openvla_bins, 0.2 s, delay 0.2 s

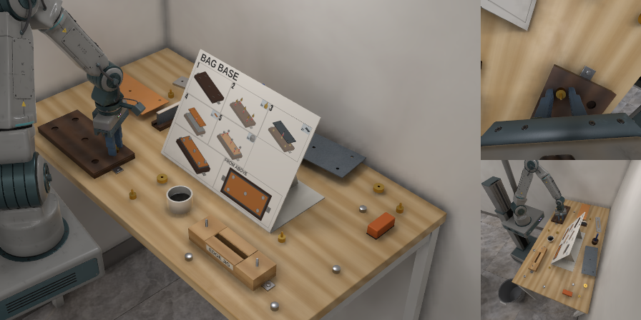R -332 -34 1944, 1 79 61, -30 59 -75, 27. Base. Camera 1202, 0 -79 -62

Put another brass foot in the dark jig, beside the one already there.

133 116 113 128 128 128 63 128 128 128
